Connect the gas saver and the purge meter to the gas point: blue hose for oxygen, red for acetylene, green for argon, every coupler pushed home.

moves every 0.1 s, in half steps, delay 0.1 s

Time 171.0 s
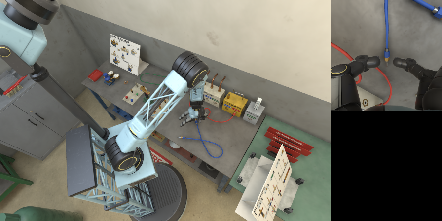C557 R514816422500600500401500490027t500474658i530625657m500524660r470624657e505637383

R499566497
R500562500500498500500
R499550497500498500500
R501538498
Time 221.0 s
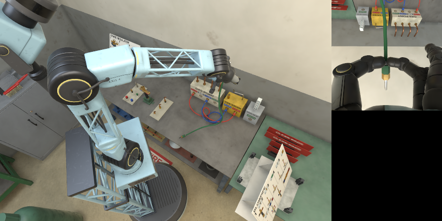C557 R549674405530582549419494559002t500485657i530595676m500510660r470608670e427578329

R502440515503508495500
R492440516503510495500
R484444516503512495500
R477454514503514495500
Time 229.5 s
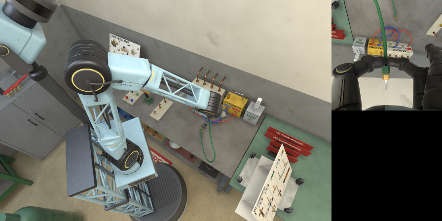C557 R532720380515591539411495546002t500485657i530595676m500510660r470608670e437580339

R504506498e514500492
R505506499500498500500e514502492
R505508499500496500500e516502493
R505508499499496502500e516504493
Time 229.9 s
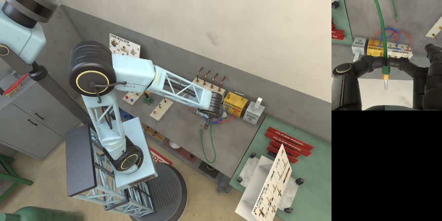C557 R533721379513592538410495544002t500485657i530595676m500510660r470608670e439580337

R505506499499496502500e516502493
R504508498e515502490
R505510499499496502500e521502492
R511518504497492501500e532506493
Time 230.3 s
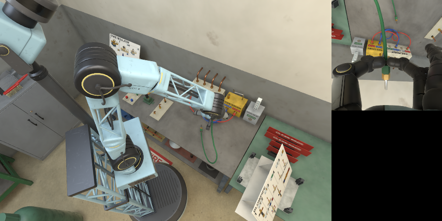C557 R534723379512592538409494542002t500485657i530595676m500510660r470608670e443581336

R515522509497490501500e540510496
R515524509498492503500e543512495
R515524509498492503500e543512495
R515524509497490501500e542512497
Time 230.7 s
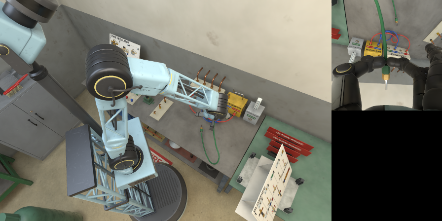C557 R537728381508593537407494536002t500485657i530595676m500510660r470608670e451583335

R519528516497488501500e549516499
R526544534496480502500e576528501
R529560552496472502500e598542500
R520570561495468501500e601548495
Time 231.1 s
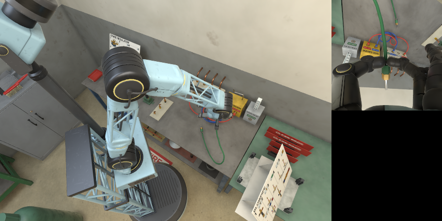C557 R541735385503594535404493526002t500485657i530595676m500510660r470608670e463587334

R499570560495466501500e593550493
R479570555495468501500e585548495
R470574550493470500500e578550498
R466578540493472500500e573552499
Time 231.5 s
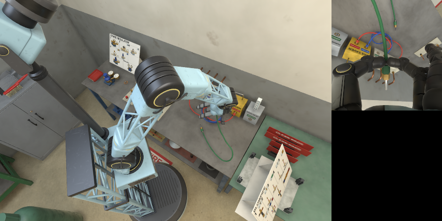C557 R541753399492595529400491499002t500485657i530595676m500510660r470608670e488600334

R460578532493470500500e571554503
R460580525491468499500e568556503
R459582518491468499500e569562506
R461584511492466498500e564564510
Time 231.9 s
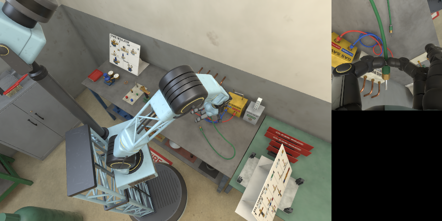C557 R532770405485597521403491476002t500485657i530595676m500510660r470608670e503613334

R462584505494464499500e551556528
R462582501494464499500e542552539
R467578497493464496500e539552533
R471574490493464496500e532548536
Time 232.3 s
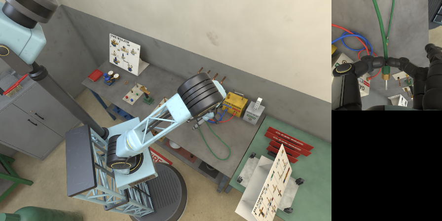C557 R525786406482598513411490455002t500485657i530595676m500510660r470608670e511622339

R473570486493462496500e525544543
R476564486493462496500e523544535
R478560482494464494500e520540533
R482556475494464494500e510530541
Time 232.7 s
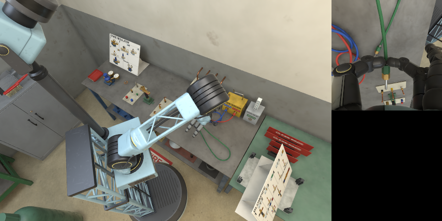C557 R519802404482598503428489432002t500485657i530595676m500510660r470608670e518633346

R483554474494464494500
R481554470493464491500
R480552463493464491500
R480550455493466489500e481512578
